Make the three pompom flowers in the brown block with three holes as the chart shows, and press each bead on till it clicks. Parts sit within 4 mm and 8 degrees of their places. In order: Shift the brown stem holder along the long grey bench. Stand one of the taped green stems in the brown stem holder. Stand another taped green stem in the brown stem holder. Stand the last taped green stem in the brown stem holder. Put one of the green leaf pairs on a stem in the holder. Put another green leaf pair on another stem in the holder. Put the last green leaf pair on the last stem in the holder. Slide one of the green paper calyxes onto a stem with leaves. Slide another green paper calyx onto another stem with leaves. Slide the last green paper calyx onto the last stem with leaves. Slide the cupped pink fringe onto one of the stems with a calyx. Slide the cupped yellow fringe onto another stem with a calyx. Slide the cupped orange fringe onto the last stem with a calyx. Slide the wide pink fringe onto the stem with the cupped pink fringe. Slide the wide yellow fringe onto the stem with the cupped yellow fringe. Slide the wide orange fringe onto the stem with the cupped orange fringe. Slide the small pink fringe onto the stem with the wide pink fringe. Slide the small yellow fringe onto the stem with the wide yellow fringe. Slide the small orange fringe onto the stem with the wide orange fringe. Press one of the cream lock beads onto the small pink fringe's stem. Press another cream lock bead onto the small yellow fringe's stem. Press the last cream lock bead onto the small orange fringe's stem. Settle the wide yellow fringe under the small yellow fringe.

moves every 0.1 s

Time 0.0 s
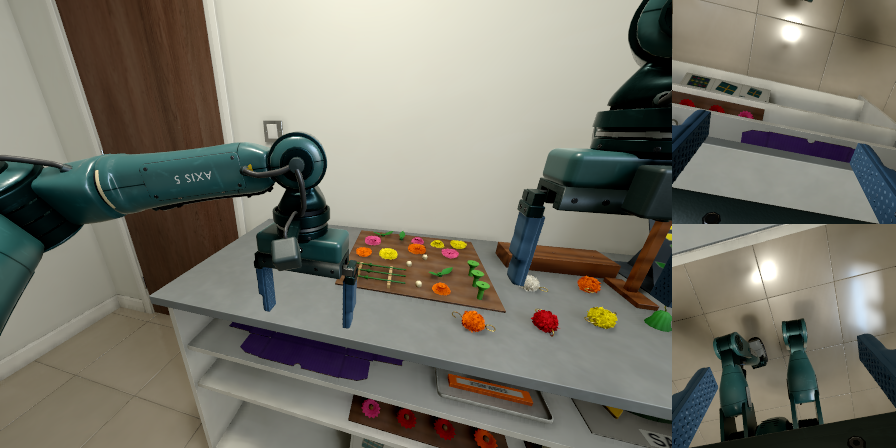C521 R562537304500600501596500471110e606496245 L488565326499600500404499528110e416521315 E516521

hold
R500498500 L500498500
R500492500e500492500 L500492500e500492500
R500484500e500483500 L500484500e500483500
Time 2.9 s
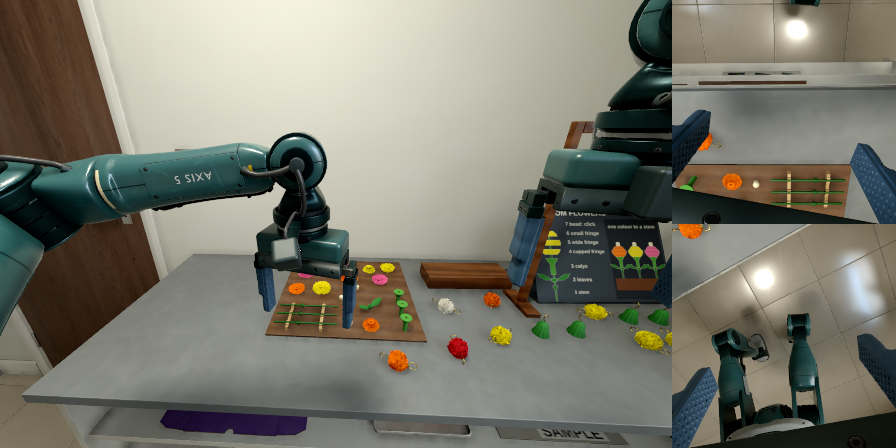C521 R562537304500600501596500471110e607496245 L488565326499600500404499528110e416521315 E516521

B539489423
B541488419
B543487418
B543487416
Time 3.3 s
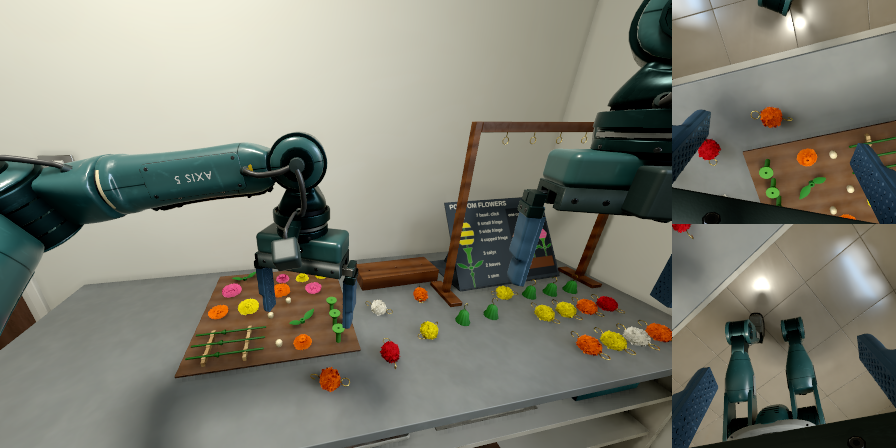C521 R562537304500600501596500471110e606496245 L488565326499600500404499528110e416521315 E516521

B544488415
B542488417
B542488419
B540488422
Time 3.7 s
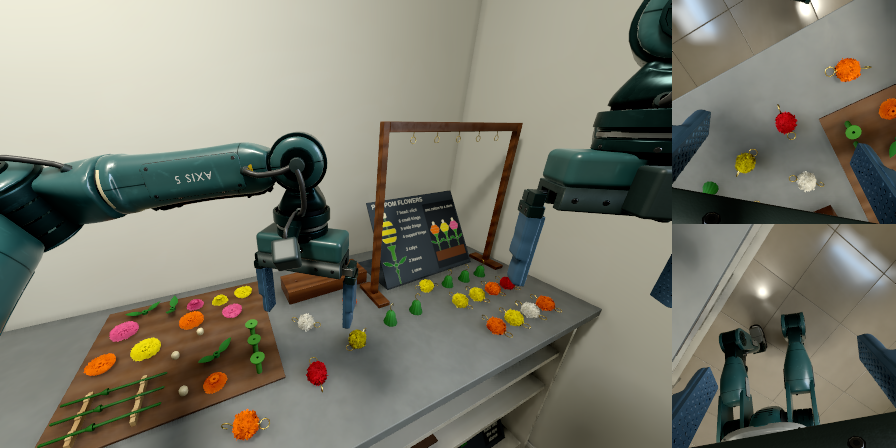C521 R562537304500600501596500471110e606496245 L488565326499600500404499528110e416521315 E516521

B538489425
B535490431
B532492437
B529493444
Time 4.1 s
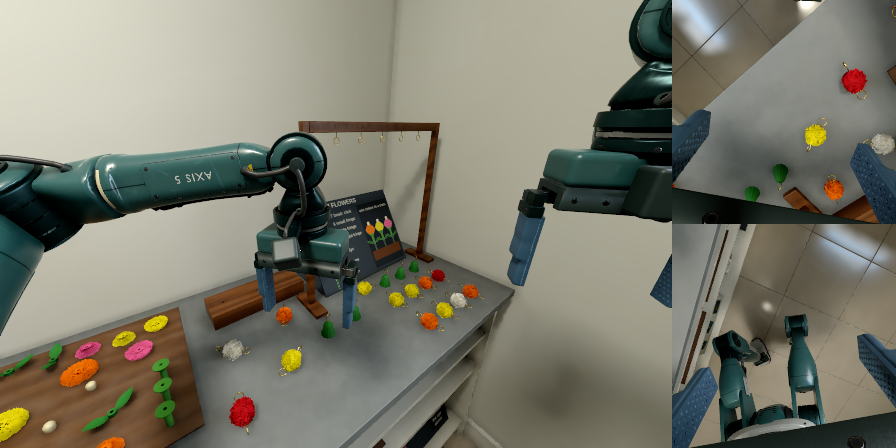C521 R562537304500600501596500471110e606496245 L488565326499600500404499528110e416521315 E516521

B525494451
B521495460
B516496470
B511497479
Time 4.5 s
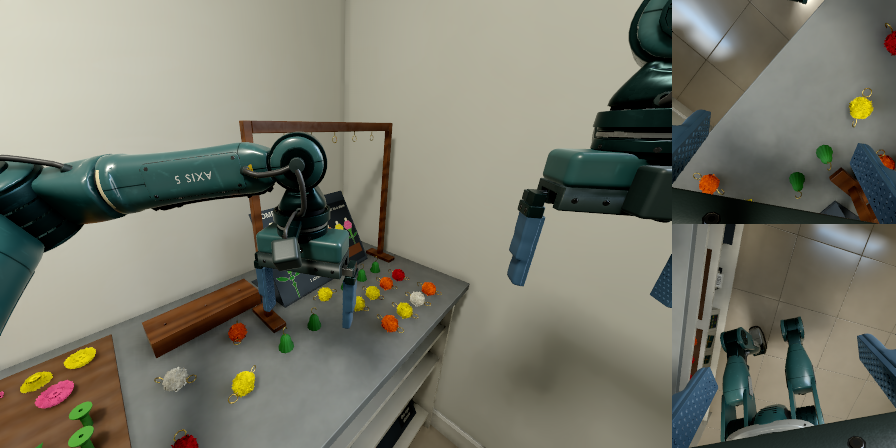C521 R562537304500600501596500471110e606496245 L488565326499600500404499528110e416521315 E516521

B506499488
hold
hold
hold
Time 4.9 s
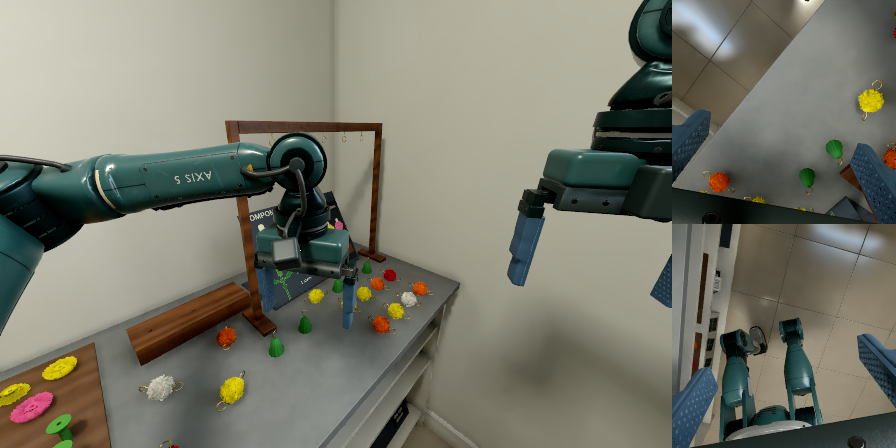C521 R562537304500600501596500471110e606496245 L488565326499600500404499528110e416521315 E516521

hold
hold
hold
L494501501500496500500
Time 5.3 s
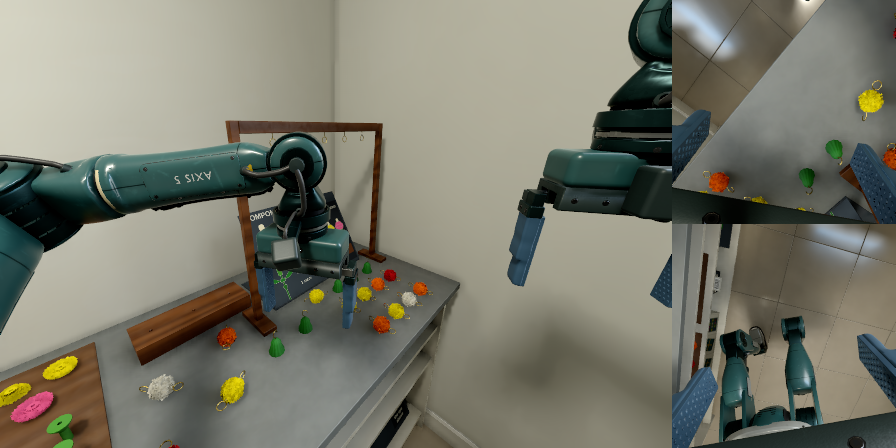C521 R562537304500600501596500471110e606496245 L488565326499600500404499528110e416521315 E516521

L488503503499492499500
L480504505498487499500
L474505507498484500500
L470506508498481501500
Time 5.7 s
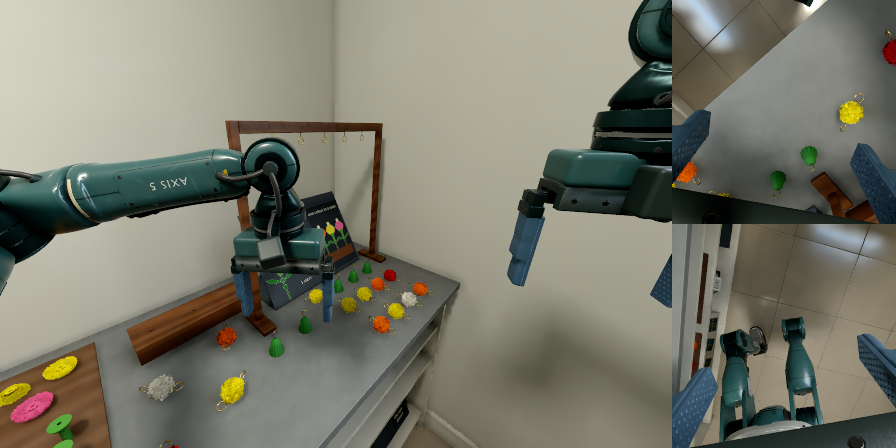C521 R562537304500600501596500471110e606496245 L479567328500600498400500508110e409523312 E516521

L470506508498481500500
L470506508498481500500
L470506507498481500500
L470506507498481500500e479507485
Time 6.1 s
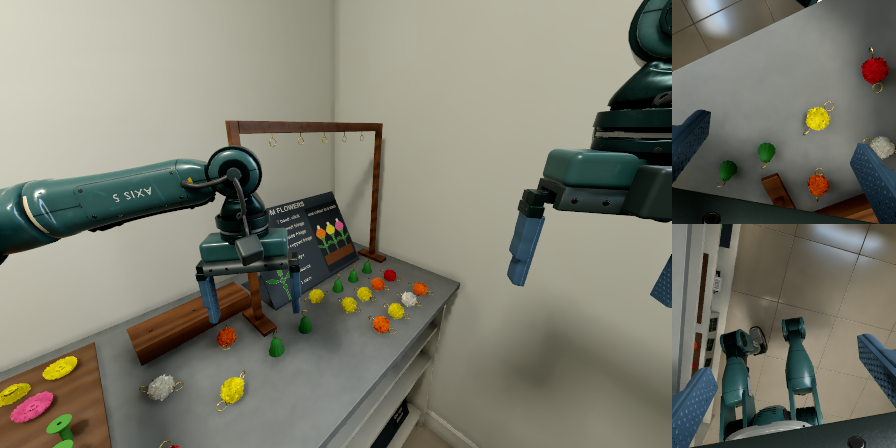C521 R562537304500600501596500471110e606496245 L467569331501600495402500480110e399528307 E516521

L470506508498480500500e479507484
L471506509498480499500
L471506508498481499500
L471506508498482500500
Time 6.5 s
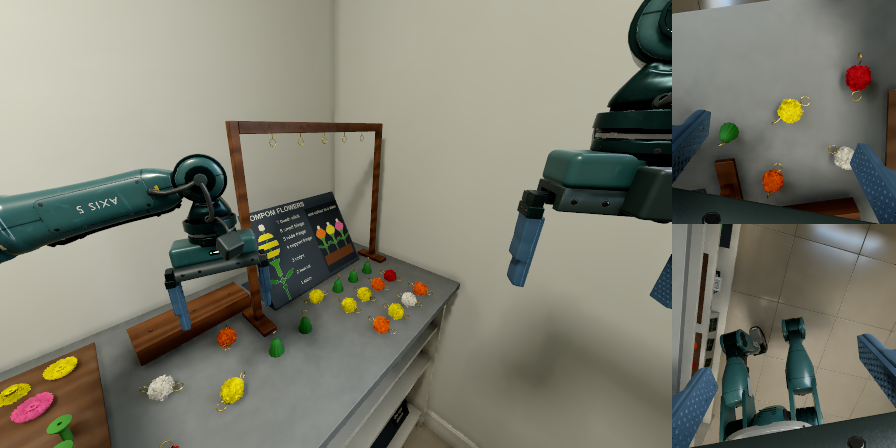C521 R562537304500600501596500471110e606496245 L454572334504600493412500453110e390532301 E516521

L470506508498481500500
L471506508499481499500
L471506508499481499500
L471506509498481499500
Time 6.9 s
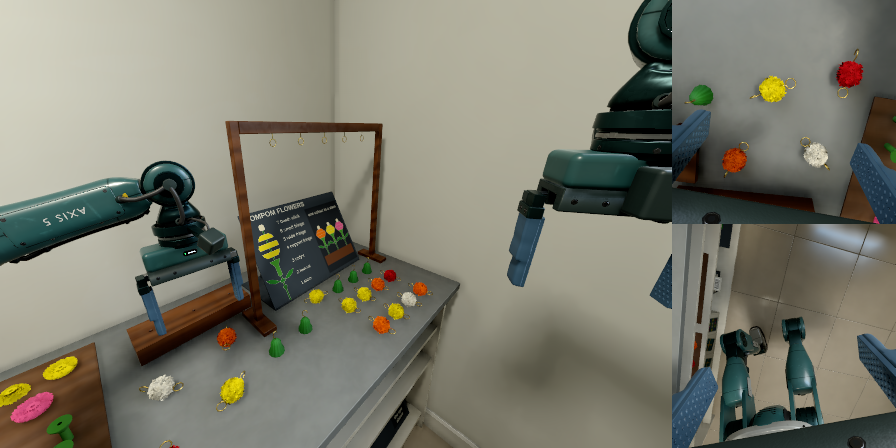C521 R562537304500600501596500471110e606496245 L442575337508599492428500431110e384537294 E516521

L472506510498481499500
L473507511499480498500
L475507513499481498500
L478507515499481499500
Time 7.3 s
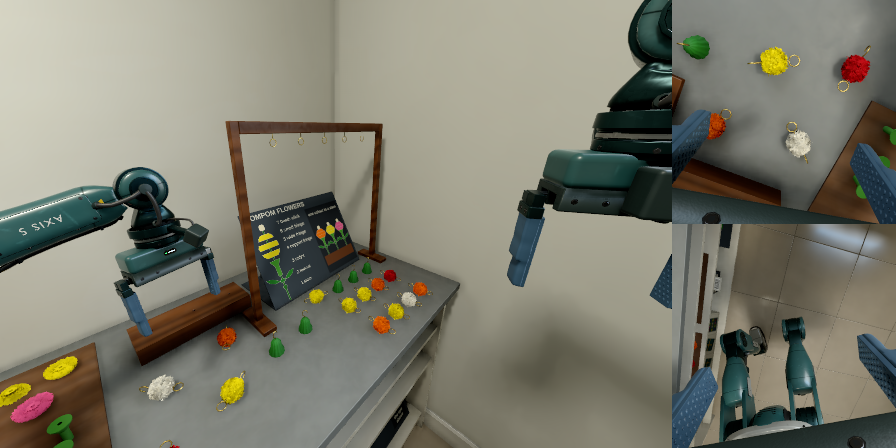C521 R562537304500600501596500471110e606496245 L431577342513599493450500413110e380541289 E516521

L480507517499481499500
L482508518500481498500
L484508520500481498500
L486508522500481498500
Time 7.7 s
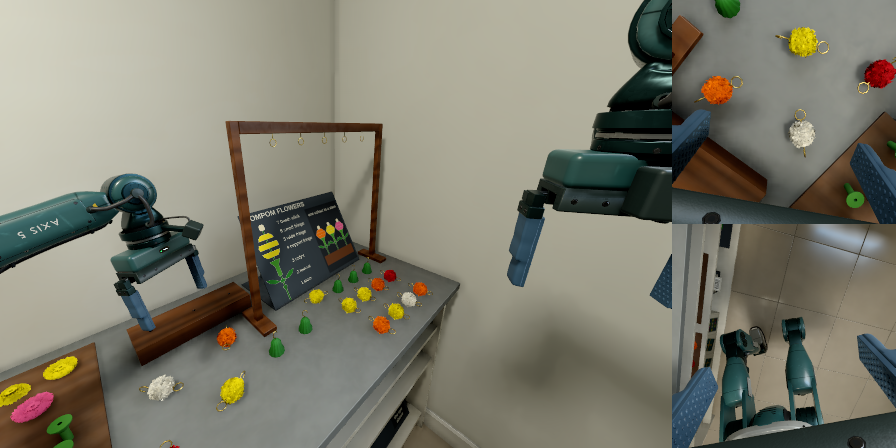C521 R562537304500600501596500471110e606496245 L423581350517599496476500403110e379542288 E516521

L487508523500481498500
L487509523500481498500e503497504
L487509523500481498500
L487508523500481498500
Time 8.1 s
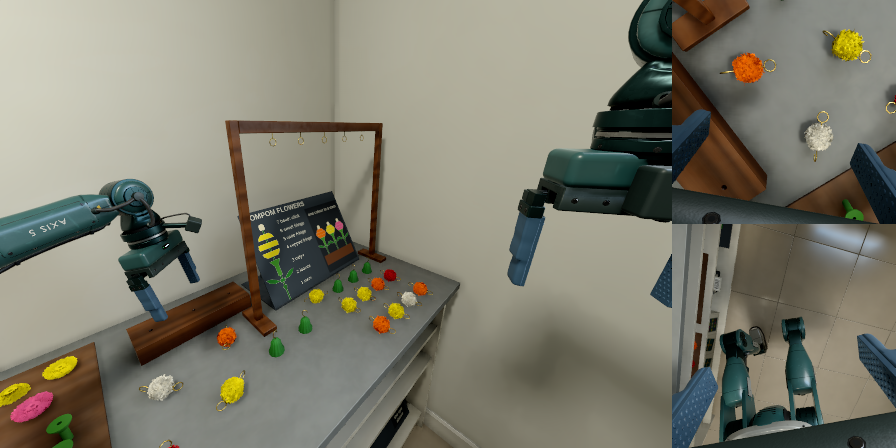C521 R562537304500600501596500471110e606496245 L418584360520598501504500400110e380541290 E516521

L487509523500480498500
L486509523501480499500
L486508524501481499500
L487508524501481498500
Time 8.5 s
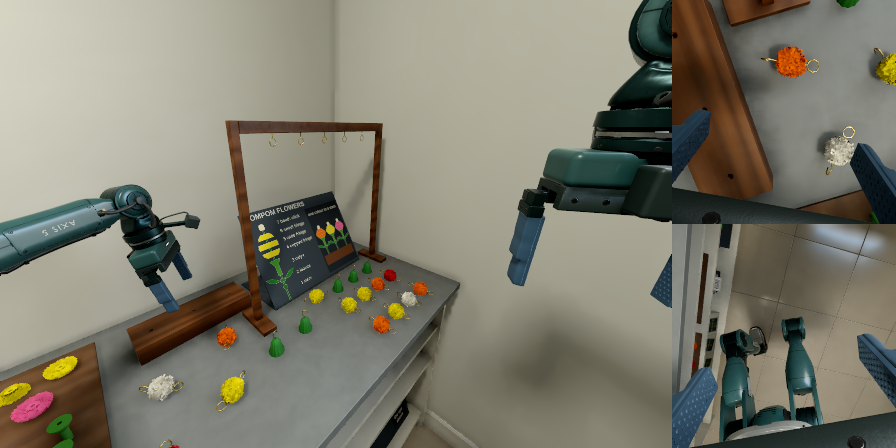C521 R562537304500600501596500471110e606496245 L412588370521598507532500405110e382541293 E516521

L487509524501481498500
L486509523501481498500
L486508523502481498500
L486508523502481499500
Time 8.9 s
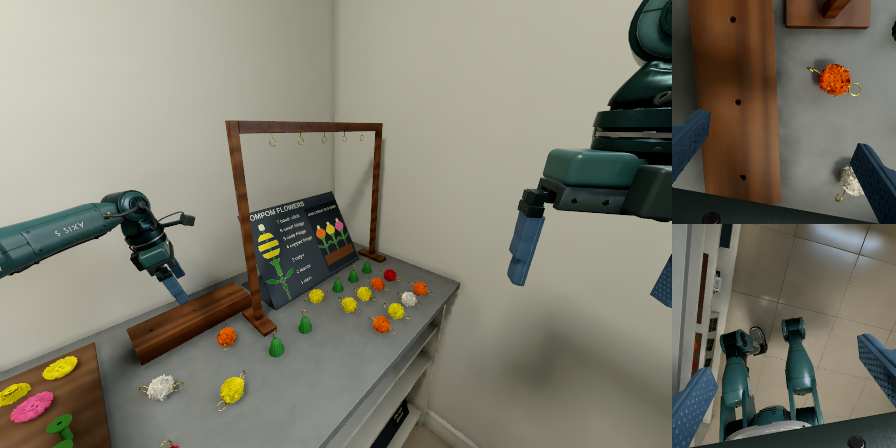C521 R562537304500600501596500471110e606496245 L406592379521597515557500418110e385541297 E516521

L486510524501481499500
L490519526501484499500
L494527527501487499500
L499527521
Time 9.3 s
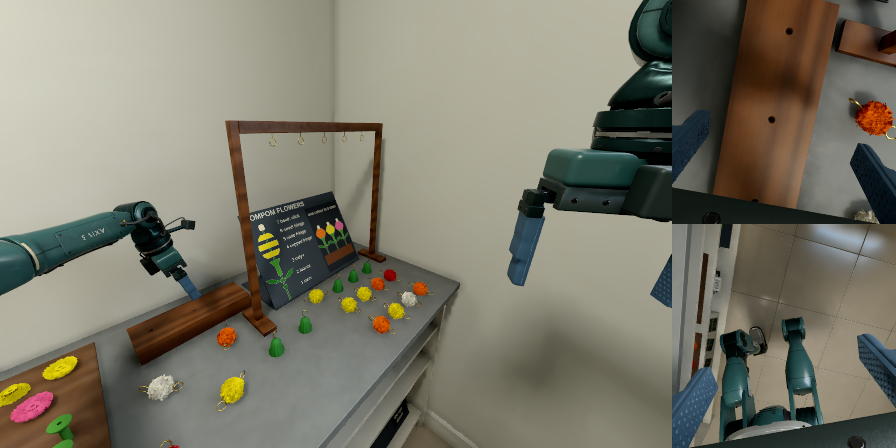C521 R562537304500600501596500471110e606496245 L402600390519596519574499432110e391543303 E516521

L502522514501498500500e512504511
L503512507
hold
L500500500
hold
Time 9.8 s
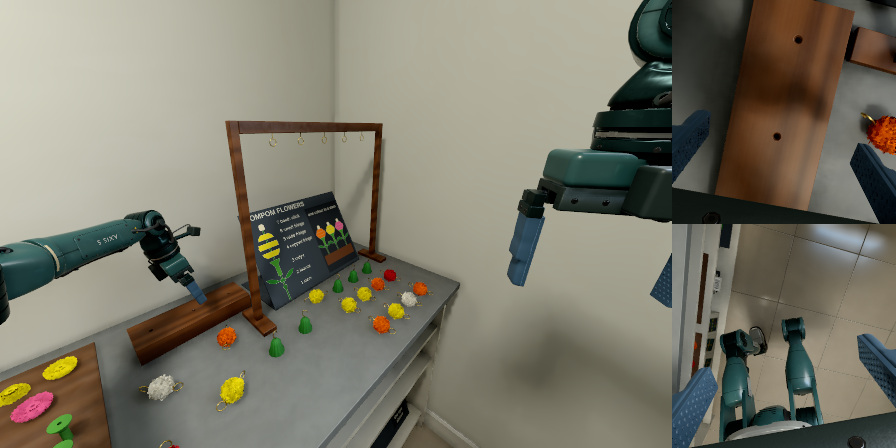C521 R562537304500600501596500471110e606496245 L403605392519596520574500433110e394544307 E516521

L500502500
L499510500
L498520500
L498528500500499500500
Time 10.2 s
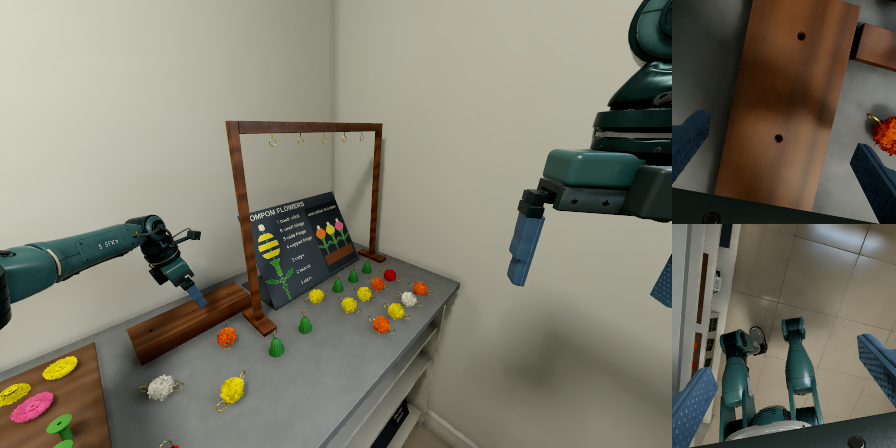C521 R562537304500600501596500471110e606496245 L403609392518596520574500432110e394546307 E516521

L498532500
L499532499
L500529500
L500525500
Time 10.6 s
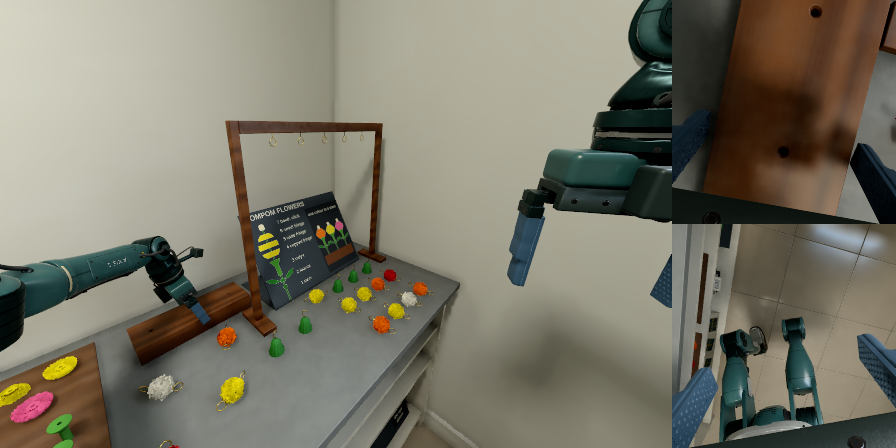C521 R562537304500600501596500471110e606496245 L402622392518596521574500433110e396551308 E516521

L500521500
L500512500
L500504500
hold
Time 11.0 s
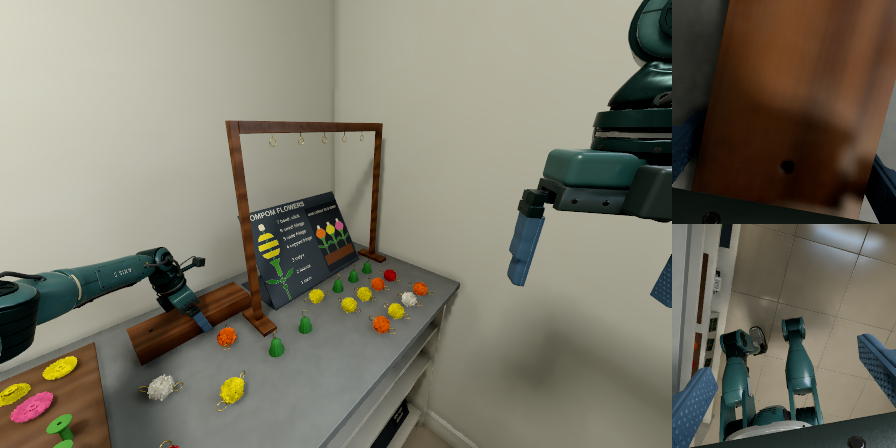C521 R562537304500600501596500471110e606496245 L402627392518596521574500433110e397554309 E516521

L500500500500500500474
hold
hold
hold
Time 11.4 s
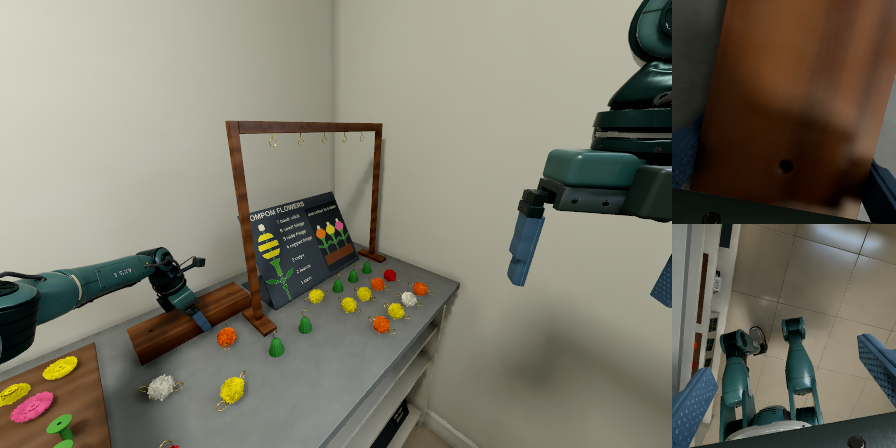C521 R562537304500600501596500471110e606496245 L402627392519596521574500433100e397554309 E516521

hold
hold
L497491499500501500500
L493483497500502500500
L484479493501506500500
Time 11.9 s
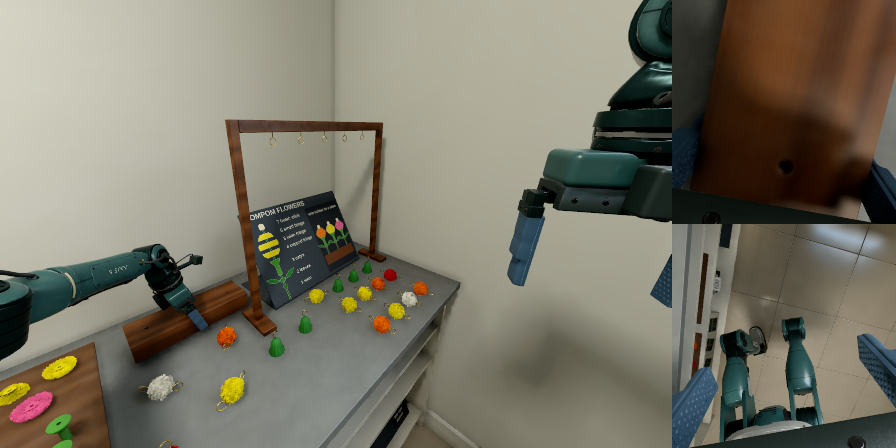C521 R562537303500600500596500471110e607496244 L401624391519596519572500431100e396553308 E516521

L478478488501509500500
L478485487500511500500
L487491491500511500500
L495496495500512500500
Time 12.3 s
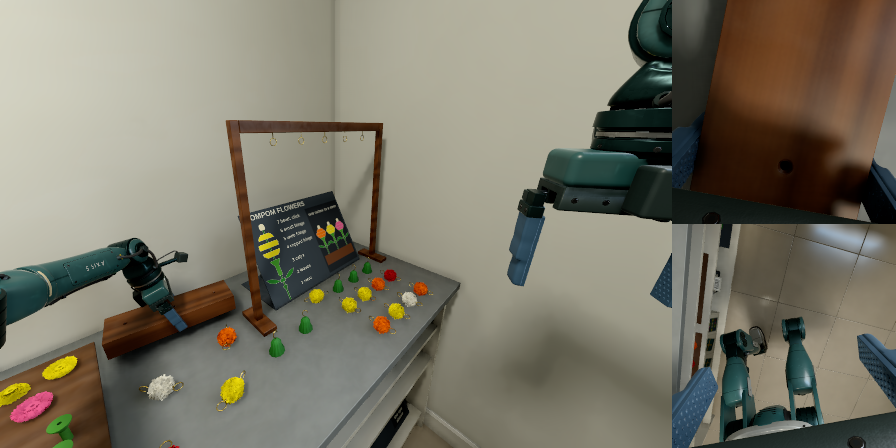C521 R562537303500600501596500471110e607496244 L393621386522596516560500420100e393552305 E516521

L499498496501511500500
L500499497501511500500
L500501497500510501500
L500505498500507500500
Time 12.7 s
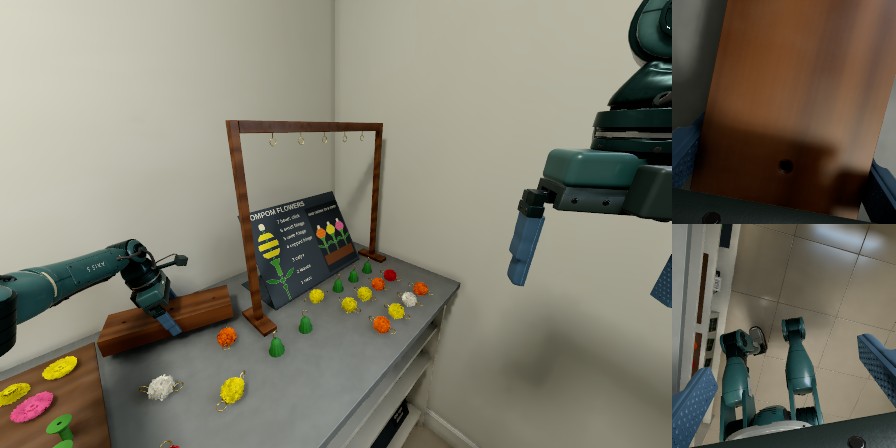C521 R562537303500600501596500471110e607496245 L393622385524596513546500411100e394553306 E516521

L501510499500503500500
L499507499
hold
L500496499
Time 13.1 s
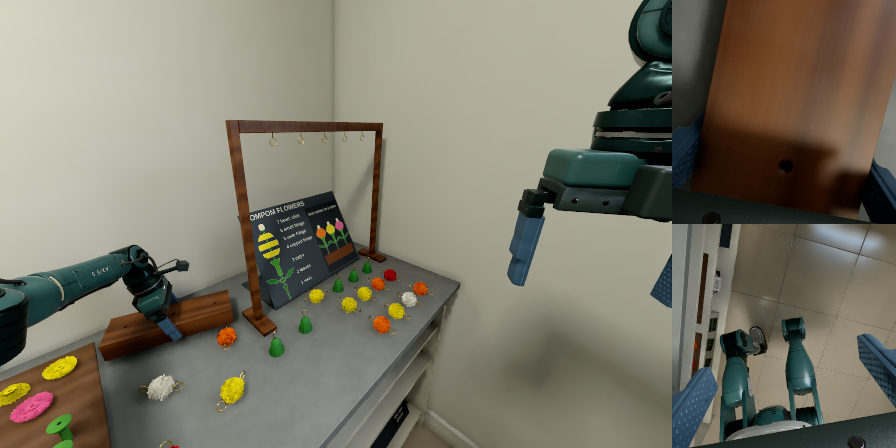C521 R562537303500600501596500471110e607496244 L393625385525596512545500411100e395555307 E516521

hold
hold
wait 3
L500495499500501500500
hold
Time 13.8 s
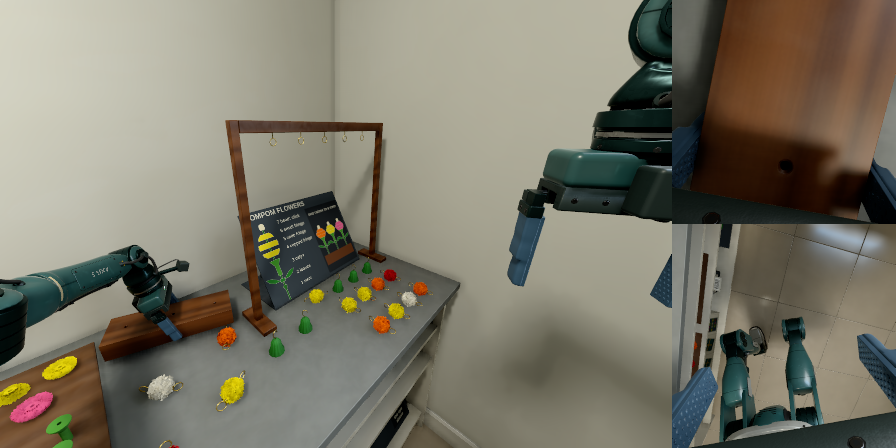C521 R562537303500600501596500471110e607496245 L393625385525596512545500411100e395555307 E516521

hold
hold
hold
L500498500
L500500500
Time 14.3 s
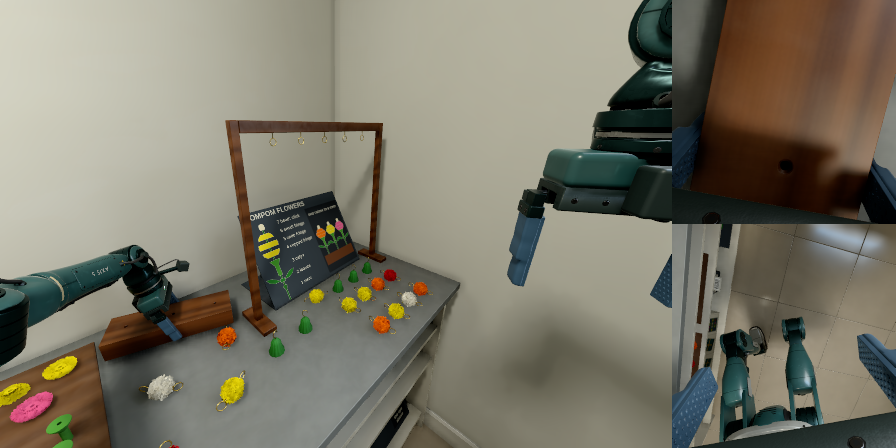C521 R562537303500600501596500471110e606496245 L393626385525596512545500410100e395555307 E516521

L501501500
L500501500
L500501499501499500500
L500501499
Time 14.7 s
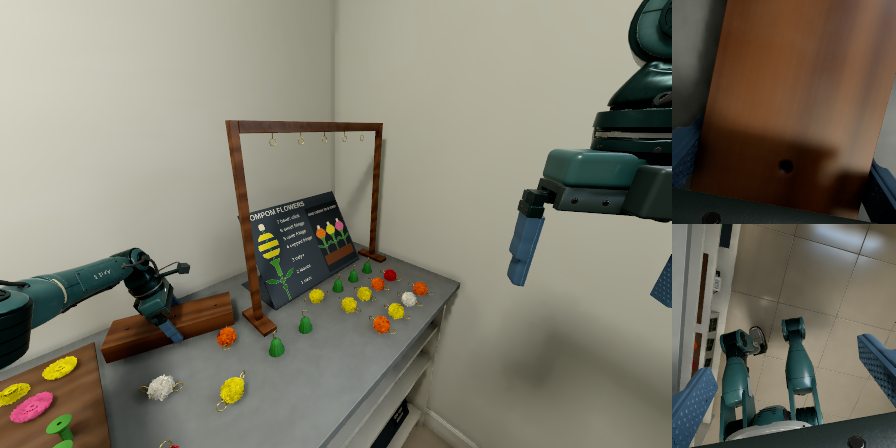C521 R562537304500600501596500471110e606496245 L393627385525596513545500411100e396556308 E516521

L500496499500500500500
hold
L499496500
hold
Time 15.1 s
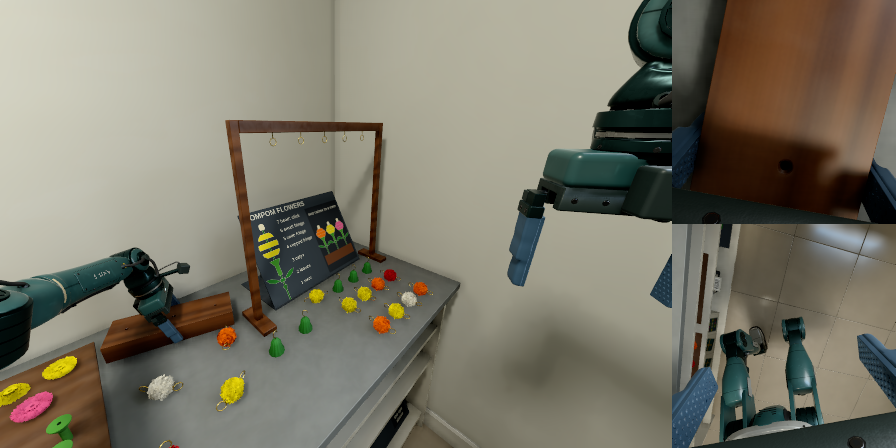C521 R562537303500600501596500471110e606496245 L393627385525596512545500411100e396556307 E516521

hold
hold
L500497499501499501500
L500502499501499501510
hold
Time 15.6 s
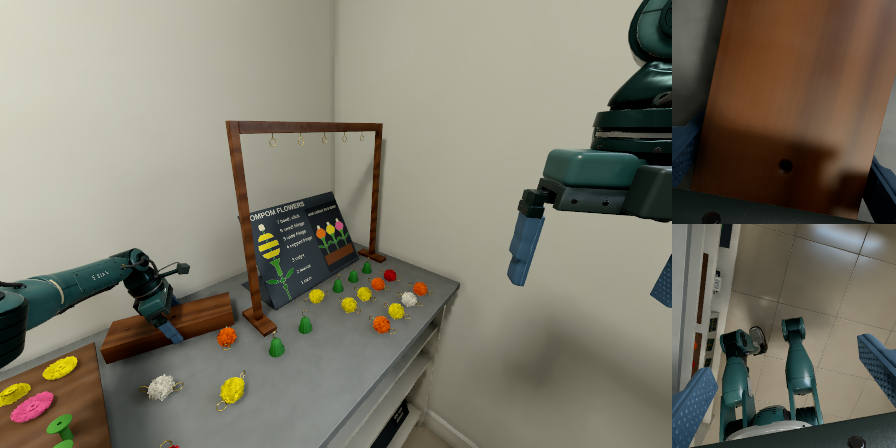C521 R562537304500600501596500471110e606496245 L393627385525596513545501411109e395556307 E516521

hold
hold
L500499500
L500490500
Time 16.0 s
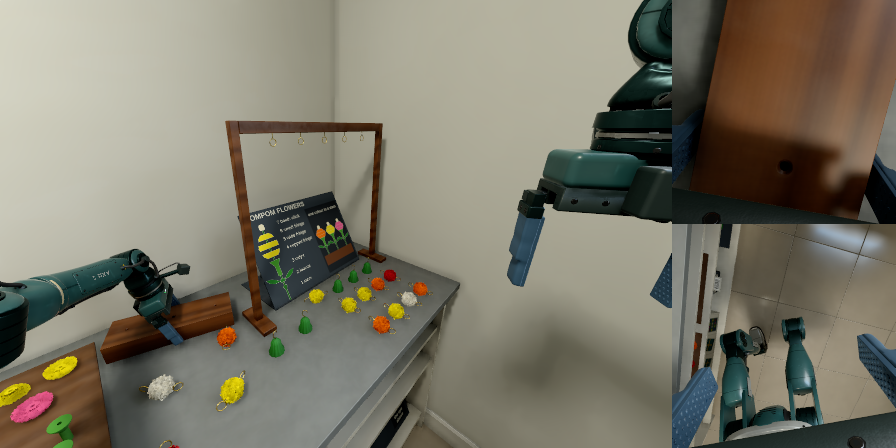C521 R562537304500600501596500471110e606496245 L393627385524596513545501411110e395556307 E516521

L500478500
L500462500
L500453499
L500458499
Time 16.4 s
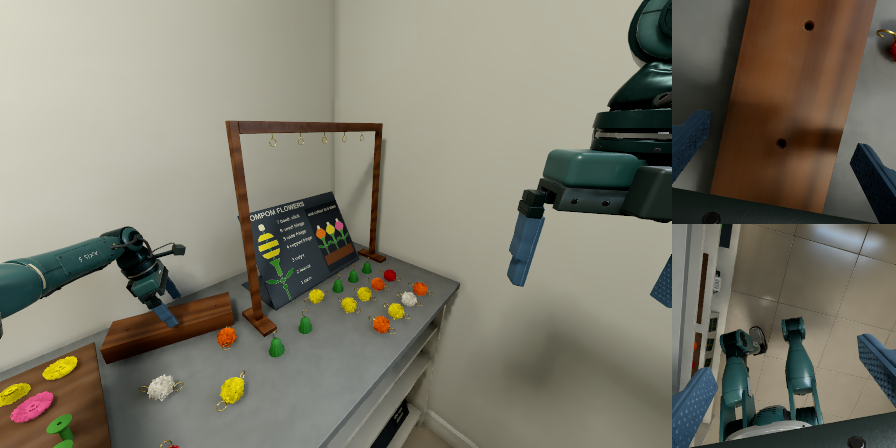C521 R562537304500600501596500471110e606496245 L393611385524596514545501411110e392550305 E516521

L499471500
L500485501
hold
hold
hold
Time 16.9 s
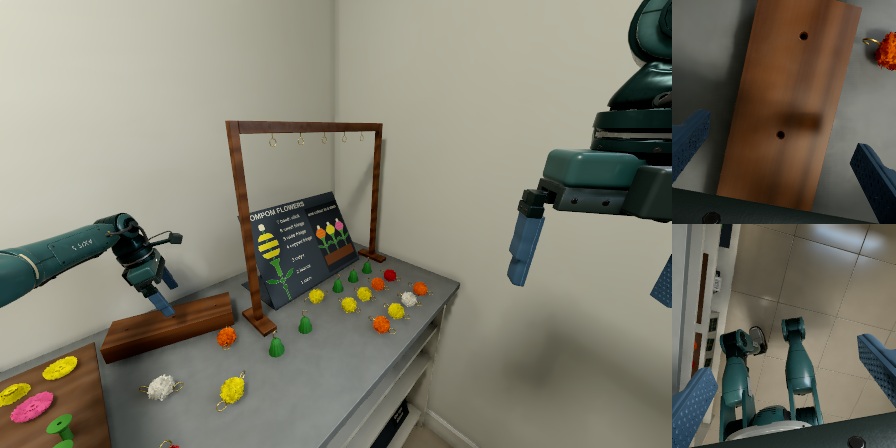C521 R562537304500600501596500471110e606496245 L393606385524596513546501411110e391547304 E516521

hold
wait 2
L500501501
hold
hold
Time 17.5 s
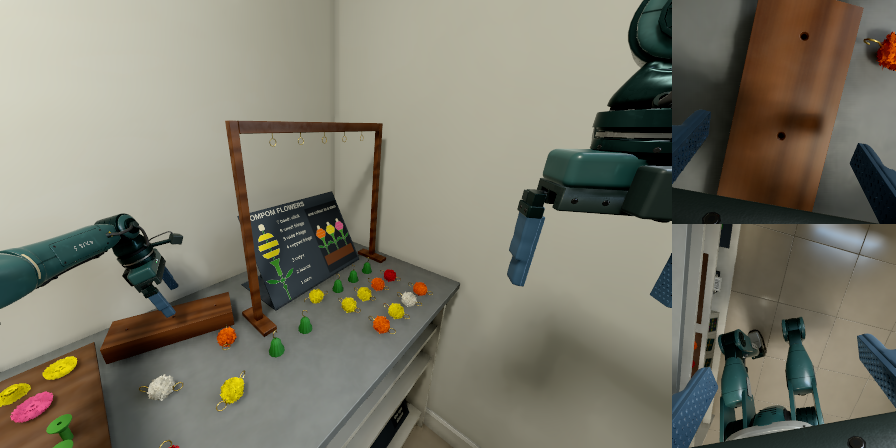C521 R562537304500600501596500471110e606496245 L393606386524596513545501411110e392547305 E516521

hold
B499500500
B493504500
B481512500
B467520500
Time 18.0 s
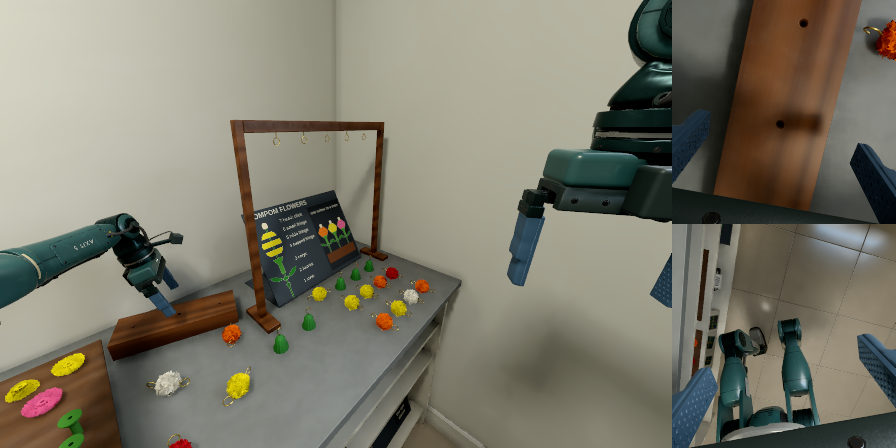C521 R562538303500600500596500471110e607496246 L393606385524596513545501411110e393547305 E516521

B456526500
B451529500
B451530500
B455528500
